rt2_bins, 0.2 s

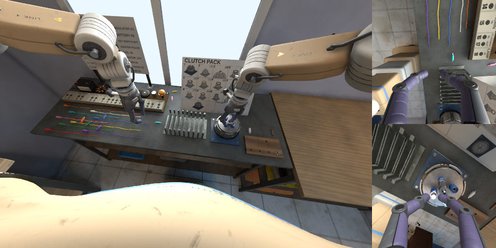R 445 -142 929, 0 0 -100, 50 -87 0, 16, tips 0 -17 146, 0 16 147. L 373 249 991, 0 0 -100, 100 0 0, 23, tips 0 20 146, 0 -20 147. Base. Head 8 57. Camera 88 11 1428, 53 8 -84, 14 -99 0

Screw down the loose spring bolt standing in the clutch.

0 128 128 128 129 128 130 223 128 128 128 128 128 128 128 128 128 128 128 128 207 128 128 128 128 128 128 128 128 128 128 128
